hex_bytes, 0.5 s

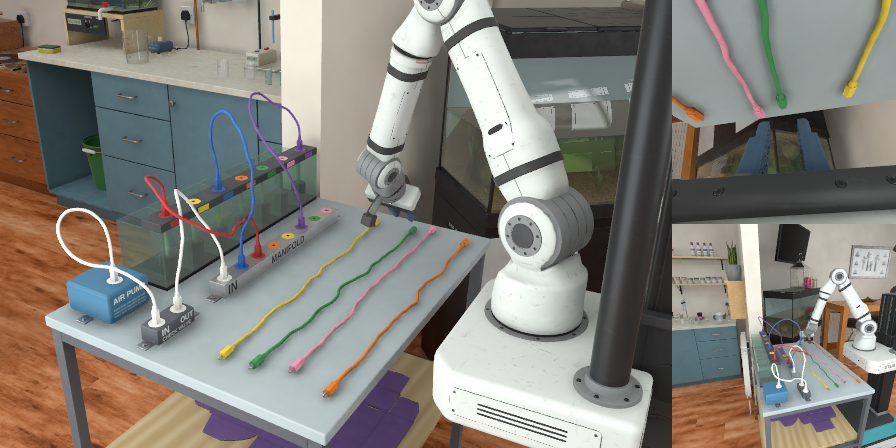R 165 599 1369, 32 72 62, -86 -6 51, 26. Camera 671, 1 42 91, 100 -2 0

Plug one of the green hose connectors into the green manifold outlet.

7E87E69B07F571C73FC3C
